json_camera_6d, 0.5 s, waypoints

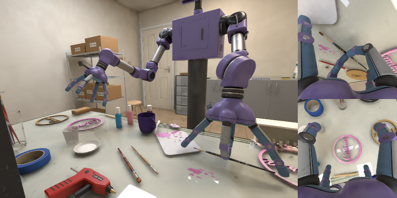R -351 -16 816, -37 90 -22, -8 21 97, 195, tips 0 -110 178, 110 0 179, 0 110 179, -110 0 179. L 233 178 442, -10 100 1, 57 5 82, 0, tips 0 9 164, 133 0 169, 0 -10 164, -129 0 170. Camera 301, -4 -98 -21
{"right": {"position": [-0.351, -0.016, 0.816], "rotation": [-0.926, -0.377, 0.008, -0.077, 0.210, 0.975], "gripper": 0.195, "thumb": [0.000, -0.110, 0.178], "index": [0.110, 0.000, 0.179], "middle": [0.000, 0.110, 0.179], "ring": [-0.110, 0.000, 0.179]}, "left": {"position": [0.233, 0.178, 0.442], "rotation": [-0.812, -0.085, 0.577, 0.575, 0.053, 0.817], "gripper": 0.000, "thumb": [0.000, 0.009, 0.164], "index": [0.133, 0.000, 0.169], "middle": [0.000, -0.010, 0.164], "ring": [-0.129, 0.000, 0.170]}}

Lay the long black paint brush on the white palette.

{"right": {"position": [-0.351, -0.016, 0.816], "rotation": [-0.926, -0.378, 0.008, -0.077, 0.210, 0.975], "gripper": 0.195, "thumb": [0.000, -0.110, 0.178], "index": [0.110, 0.000, 0.179], "middle": [0.000, 0.110, 0.179], "ring": [-0.110, 0.000, 0.179]}, "left": {"position": [0.233, 0.171, 0.442], "rotation": [-0.812, -0.082, 0.578, 0.572, 0.079, 0.816], "gripper": 0.000, "thumb": [0.000, 0.005, 0.160], "index": [0.130, 0.000, 0.171], "middle": [0.000, -0.004, 0.158], "ring": [-0.121, 0.000, 0.175]}}
